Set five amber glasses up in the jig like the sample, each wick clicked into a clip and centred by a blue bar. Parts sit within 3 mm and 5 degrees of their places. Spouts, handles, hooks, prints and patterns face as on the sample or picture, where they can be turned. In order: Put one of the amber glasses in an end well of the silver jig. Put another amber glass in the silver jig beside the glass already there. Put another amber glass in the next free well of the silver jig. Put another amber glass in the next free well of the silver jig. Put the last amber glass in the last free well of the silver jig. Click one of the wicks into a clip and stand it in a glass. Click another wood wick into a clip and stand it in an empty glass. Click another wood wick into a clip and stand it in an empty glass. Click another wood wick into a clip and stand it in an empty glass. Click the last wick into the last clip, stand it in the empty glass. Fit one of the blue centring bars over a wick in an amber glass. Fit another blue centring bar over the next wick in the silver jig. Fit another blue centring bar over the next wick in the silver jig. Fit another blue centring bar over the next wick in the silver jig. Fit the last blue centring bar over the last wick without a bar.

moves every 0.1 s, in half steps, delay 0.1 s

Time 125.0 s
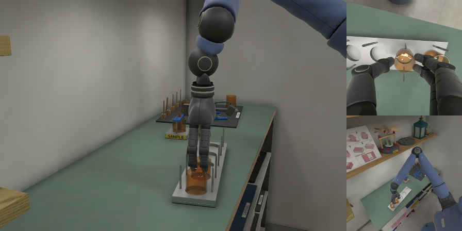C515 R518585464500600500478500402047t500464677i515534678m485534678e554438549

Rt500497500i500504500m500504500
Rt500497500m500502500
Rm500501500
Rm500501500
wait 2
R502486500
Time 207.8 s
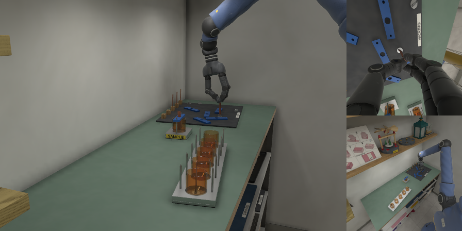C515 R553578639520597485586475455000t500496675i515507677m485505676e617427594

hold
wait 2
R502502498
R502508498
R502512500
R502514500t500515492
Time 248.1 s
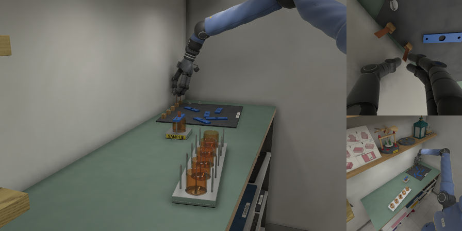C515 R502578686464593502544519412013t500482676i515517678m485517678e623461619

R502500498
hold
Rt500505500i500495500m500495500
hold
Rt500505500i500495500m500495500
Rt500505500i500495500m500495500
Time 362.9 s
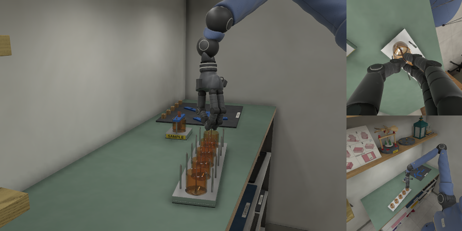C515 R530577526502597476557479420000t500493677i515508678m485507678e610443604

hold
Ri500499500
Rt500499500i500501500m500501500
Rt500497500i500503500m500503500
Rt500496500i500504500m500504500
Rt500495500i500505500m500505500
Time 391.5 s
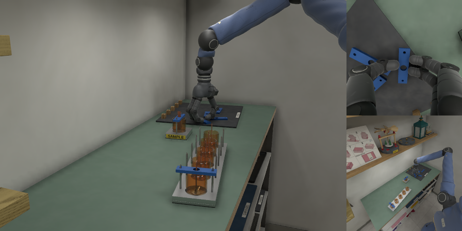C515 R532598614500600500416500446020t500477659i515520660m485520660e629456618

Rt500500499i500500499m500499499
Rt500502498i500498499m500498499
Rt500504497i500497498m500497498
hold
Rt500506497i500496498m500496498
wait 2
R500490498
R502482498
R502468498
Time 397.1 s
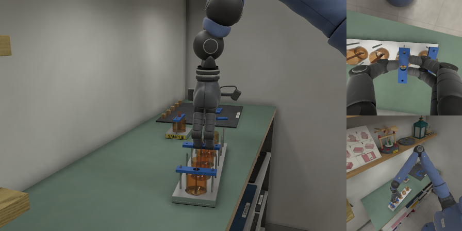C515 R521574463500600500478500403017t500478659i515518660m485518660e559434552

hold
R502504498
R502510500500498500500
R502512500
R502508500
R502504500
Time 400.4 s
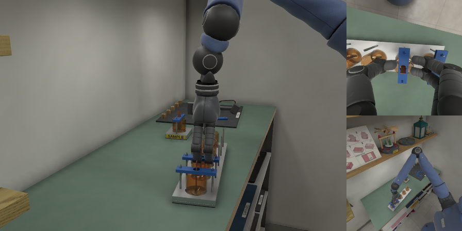C515 R521583463500600500479500402032t500472659i515526660m485526660e554438550

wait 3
R502486500
R502470500
R504446504
R506434515
R513450552500498500500
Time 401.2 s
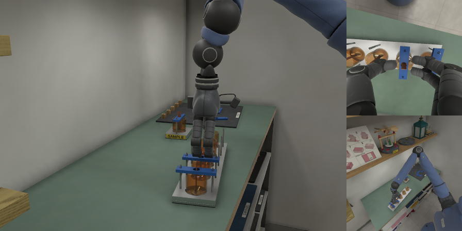C515 R521577463500600500479500402032t500472659i515526660m485526660e557436552

R518476590500496500500
R520494611500494500500
R520498611502494500500
R521498603502496500500
R520496599502496500500
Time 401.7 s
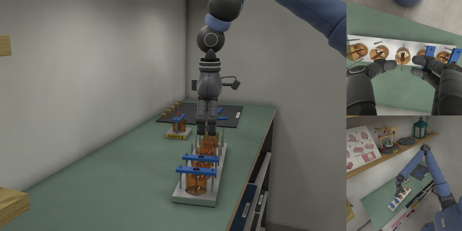C515 R525571486500600499482499402032t500472659i515526660m485526660e572440576

R518498590504496500500e548550580
R517498582504496500500
R516498576504496498500
R514498574e552508542
R514498576502496500500e564470521
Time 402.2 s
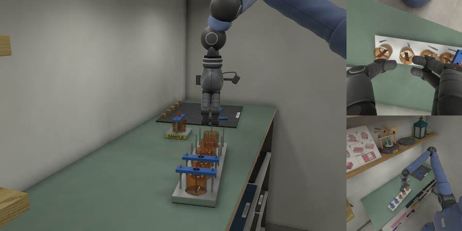C515 R529571510500600499486499401032t500472659i515526660m485526660e586453598

R516496576e576440506
R519494585502496500500e580436501
R520496599502496500500e583462513
R521496607502496500500e584484525
R520498611502496500500e580488525
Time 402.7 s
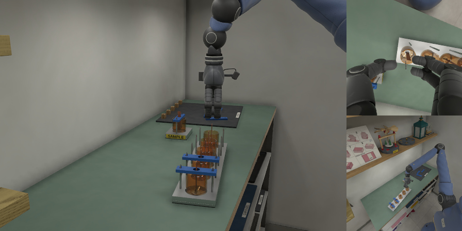C515 R533571532500600499490499401032t500472659i515526660m485526660e607442602

R520496611502496500500
R522496609502494500500
R522496611502494500500
R520496611502496500500
R520498609502496500500
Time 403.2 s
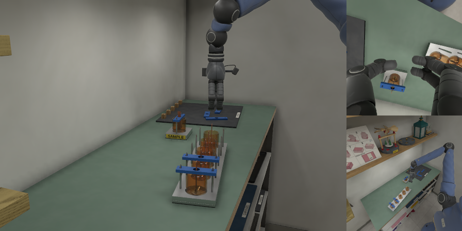C515 R538571563500600499495499400032t500472659i515526660m485526660e629438607

R522500609502494500500
R521504607502494500500
R520510611502496500500
R519522607502496500500
R519532605502496500500
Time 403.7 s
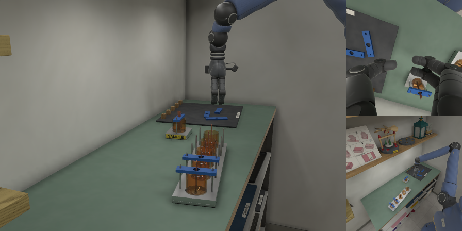C515 R543573593500600499499499400032t500472659i515526660m485526660e642436608

R518540596502494500500
R517544588
R514540574502496500500
R510534557
R508524539502498500500
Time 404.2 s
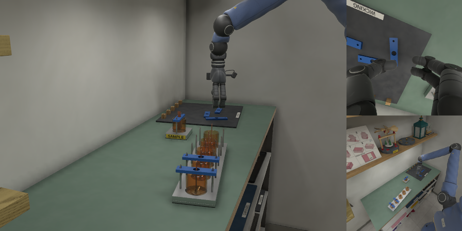C515 R548584618500600499504499400032t500472659i515526660m485526660e644440611

R506514523
R503506512
hold
hold
hold
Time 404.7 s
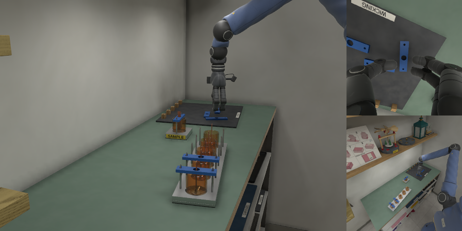C515 R549588625500600500505500400032t500472659i515526660m485526660e643441612

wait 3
R502504498
R500512498
R500524498500498502500
R500530498
R500530498
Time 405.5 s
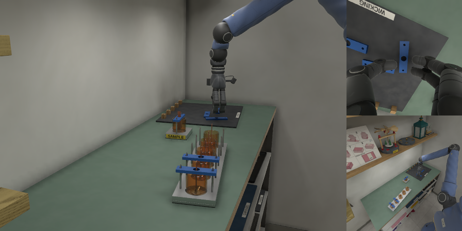C515 R549591625500600500505500400032t500472659i515526660m485526660e642443613

R500524498
R502516498
R502510498
R500504498
hold
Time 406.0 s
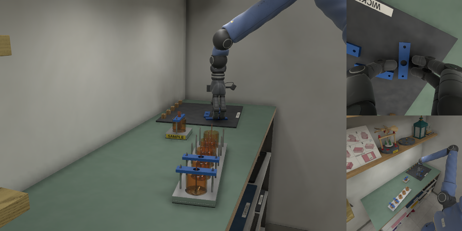C515 R549598625500600500506500400032t500472659i515526660m485526660e640446614

hold
Rt500509500i500492500m500492500
Rt500501499i500499500m500499500
Rt500503498i500498499m500498499
Rt500502500i500495500m500495500
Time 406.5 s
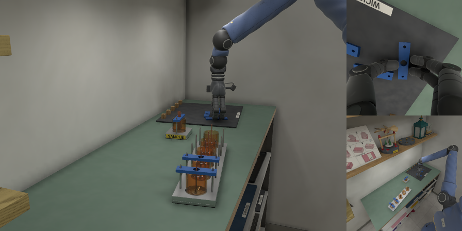C515 R549598625500600500506500400025t500476658i515523660m485523660e640447615

Rt500508500i500495500m500495500
Rt500503501
Rt500503500i500495500m500495500
Rt500499499i500498499m500498499
Rt500501497i500498498m500497498
Rt500504497i500497498m500497498
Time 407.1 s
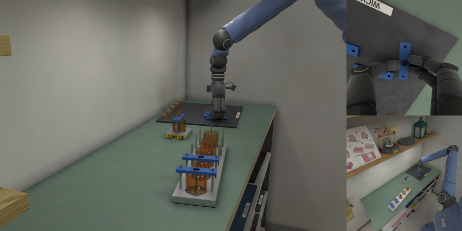C515 R549598625499600500506500400017t500479659i515519661m485519661e640446615

hold
Rt500505498m500497499
Ri500496499m500496499
Rt500505498
hold
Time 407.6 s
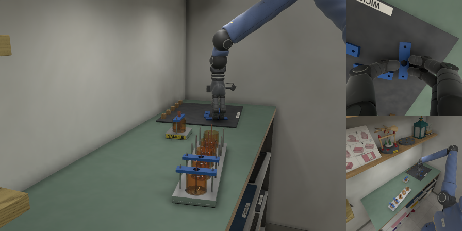C515 R549598625499600500506500400017t500479658i515519660m485519660e640447615

R502494498
R502488498
R502476498
R500462498
R500444486
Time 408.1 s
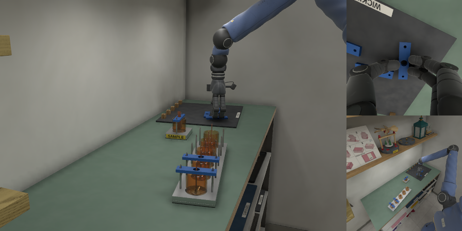C515 R549597625499600500506500400017t500479659i515519660m485519660e641445614

R497428468500502498500
R492422445500504498500
R488426422500506500500
R484436408500506500500
R483446400500506500500
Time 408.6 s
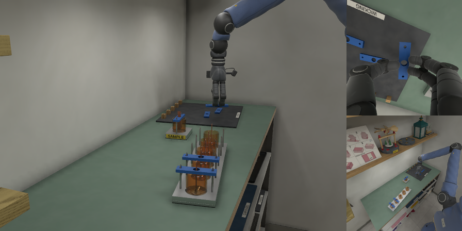C515 R547578614500600500503500400017t500479659i515519660m485519660e645437609

R481462393498506498500
R482478391498506498500
R480488387498506500500
R480494387498506500500
R482496387498506500500e444514500
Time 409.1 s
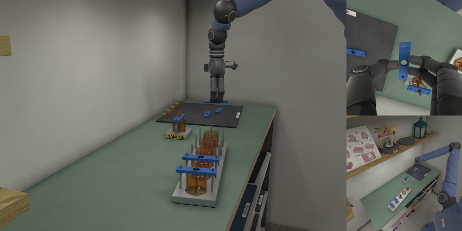C515 R541570586500600501497501400017t500479659i515519660m485519660e640435607

R482498387500506500500
R482498387500506500500
R482498387498506500500
R482498389498506502500
R480498387498506502500
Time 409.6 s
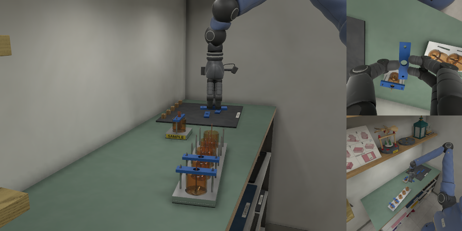C515 R536570555500600501491501400017t500479659i515519660m485519660e623438606

R482498387498506500500e418520481
R484498392498506500500e416518475
R483496398498504500500e417532483
R484496406498504502500
R485498412498506502500
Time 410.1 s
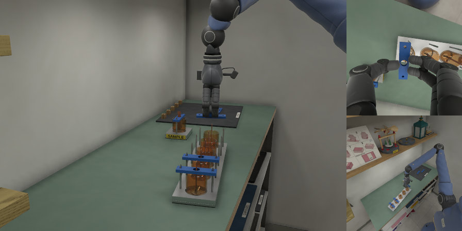C515 R530570526500600501486501401017t500479659i515519660m485519660e600443600

R487496412
R488496410498504500500
R486496408498506500500
R484496404498506500500
R484498408498504502500e443486433
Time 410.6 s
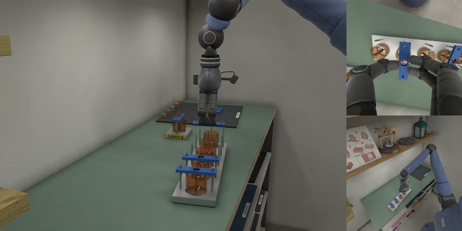C515 R526570502500600501481501402017t500479659i515519660m485519660e582439585

R488504424498504502500e451502452
R492508447e461510468
R495512473
R499512490
hold
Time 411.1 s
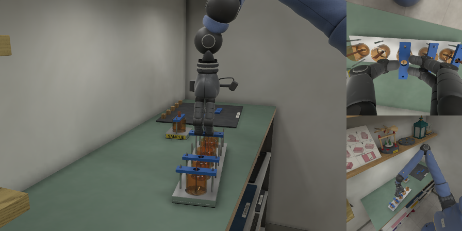C515 R523572484500600501478501402017t500479659i515519660m485519660e570437570

hold
hold
hold
hold
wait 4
R502500502498500502500
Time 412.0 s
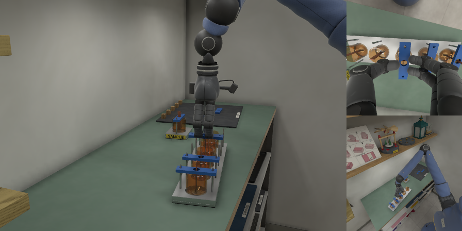C515 R523573484500600500478500402017t500479659i515519660m485519660e569438571

R502506502496500504500
R502508502494500503500
R502508500
R502508500
R502506498
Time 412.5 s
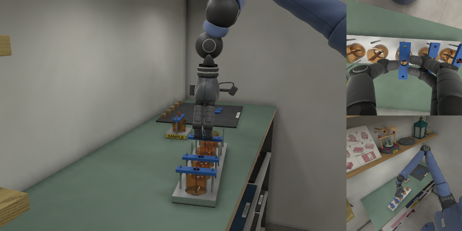C515 R522575485498600497478496403017t500479659i515519660m485519660e570441575

hold
hold
hold
hold
hold
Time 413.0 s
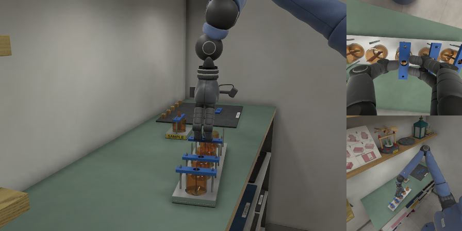C515 R522576485498600497478496403017t500479659i515519660m485519660e570441575

R502504500
R502508500i500496498m500495497
R502512500
R502512498
R504514498
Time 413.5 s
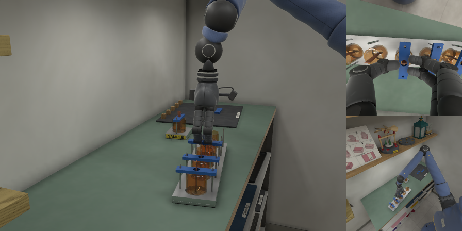C515 R522579485498600497478496403017t500479659i515518660m485518660e569442575

R504514498
R502512500
R502508500
hold
hold
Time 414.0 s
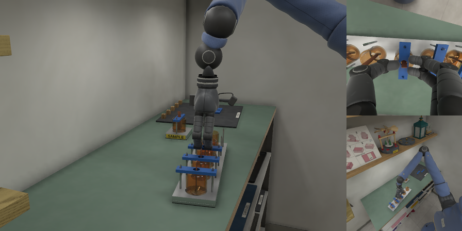C515 R522583485498600497478496403017t500478659i515518660m485518660e567444574

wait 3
Rt500503499i500498499m500498499
Rt500501500i500499500m500499500
Rt500498500i500502500m500502500
Rt500497500i500503500m500503500
R502498498t500495500i500506500m500506500
Rt500495500i500507500m500507500
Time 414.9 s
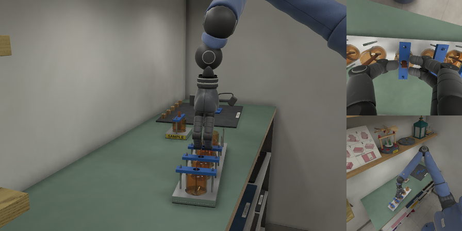C515 R522583485498600497478496403020t500477659i515520660m485520660e567444574

Ri500505500m500505500
hold
hold
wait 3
R502486500
R504472500
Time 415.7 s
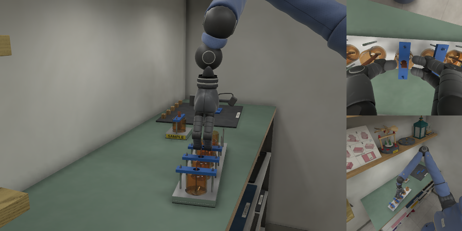C515 R522583485498600497478496403031t500472659i515526660m485526660e567444574

R504448502
R505436513500502500500
R507450547500512500500
R511476584500524500500
R512492598500526500500
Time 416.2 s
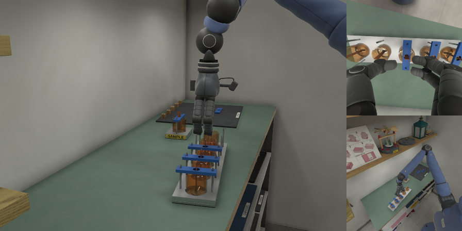C515 R523571489498600496474496403031t500472659i515526660m485526660e575442581

R512496594502526500500
R513498586504524498500e552524556
R513498584504524498500e563480529
R513498586504524498500e572442506
R514496598502526500500e580438503
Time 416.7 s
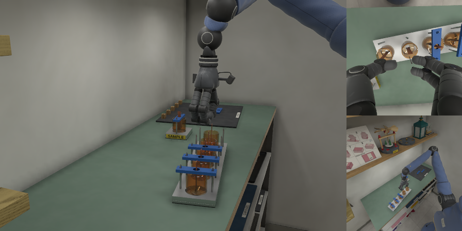C515 R525571514498600496453496412032t500472659i515526660m485526660e591449598

R515496606502528500500e580468519
R514496610502528500500e573494530
R512498610502530500500e567500529
R512496610502530500500e564494521
R514496608502530498500
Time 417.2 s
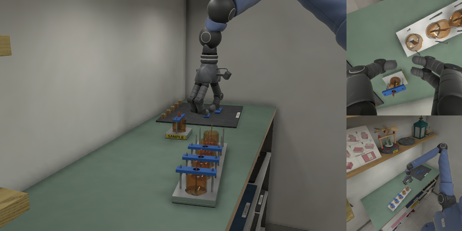C515 R528571543497600498432496427032t500472659i515526660m485526660e613440604

R514496608502530498500
R512496610502530500500
R512498610502528500500
R514496610504528498500
R515496606502530498500
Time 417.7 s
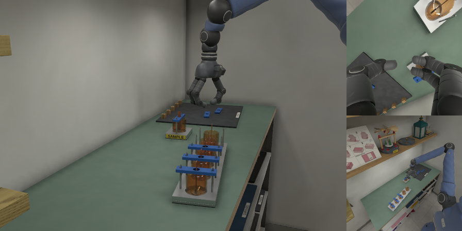C515 R532571573498600498415497448032t500472659i515526660m485526660e630439608

R513496606502530500500
R512498610502528500500
R512502610502528498500e512502503
R513508608502530498500e504506504
R513516606502532498500
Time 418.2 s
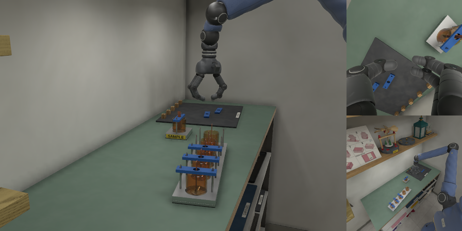C515 R535571603499600499404498473032t500472659i515526660m485526660e638439609

R511526602502530500500
R511536600502530500500
R510542592502528500500
R509546583502526500500
R507540569502522498500
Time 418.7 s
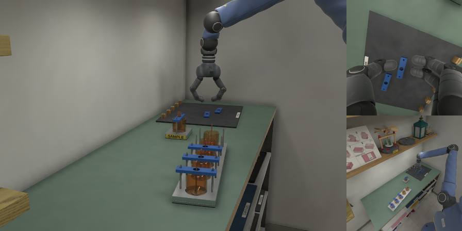C515 R538580630499600499400499501032t500472659i515526660m485526660e639445613

R506534553502518498500
R504522535504512500500
R504512521504508500500
R503502508
R502500500500500500500
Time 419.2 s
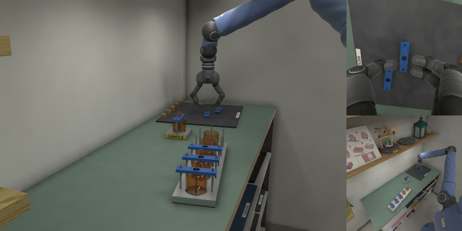C515 R539588644500600500401500516032t500472659i515526660m485526660e637451616

hold
hold
R500496498
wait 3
R500504498
R500512498
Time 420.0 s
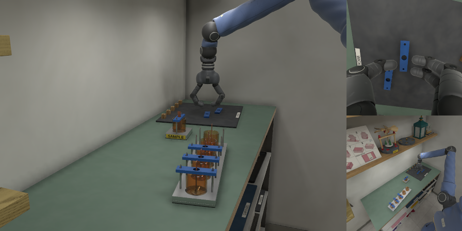C515 R539588644500600500401500516032t500472659i515526660m485526660e636451616

R500522498
R498528498
R498526498
R500522500
R502516498
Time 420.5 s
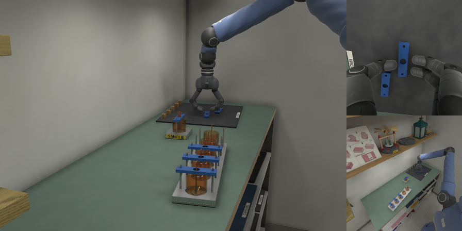C515 R539595644500600500401500516032t500472659i515526660m485526660e635454618

R502510498
R502504498
hold
hold
Rt500507500i500496500m500496500
Rt500508500i500489500m500489500
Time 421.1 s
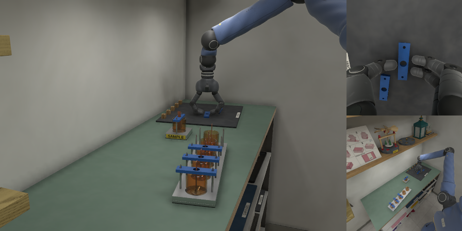C515 R539598644500600500401500516032t500472659i515526660m485526660e634456619

hold
Ri500495500m500495500
Rt500498499i500500499m500499499
Rt500500497i500499498m500499498
Rt500502497i500497498m500497498
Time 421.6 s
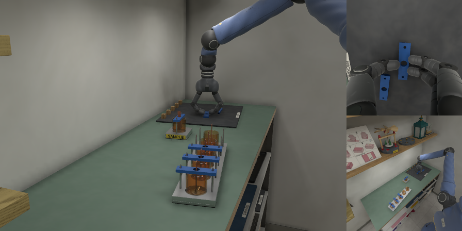C515 R539598644500600500401500516018t500478659i515518661m485518661e634456619

Rt500505498i500495498m500495498
hold
Ri500496499
hold
hold
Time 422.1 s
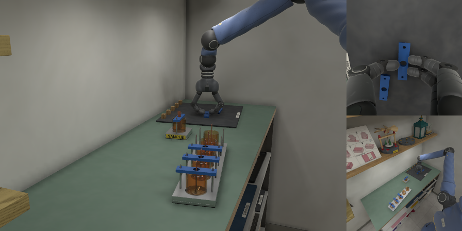C515 R539598644500600500401500516017t500477659i515517660m485517660e634456619

R500490498
R500482498
R502468498
R503456494
R502440478500494500500
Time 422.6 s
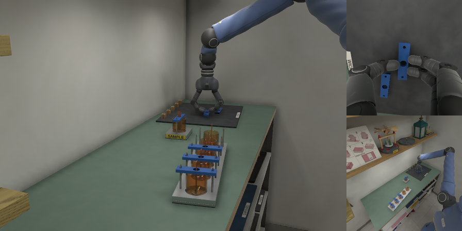C515 R539595644500600500401500516017t500477659i515517660m485517660e635454618

R498426460500484500500
R497424435500476500500
R495432415500470500500e501458476
R492444403500466500500e497462475
R493454397498464500500
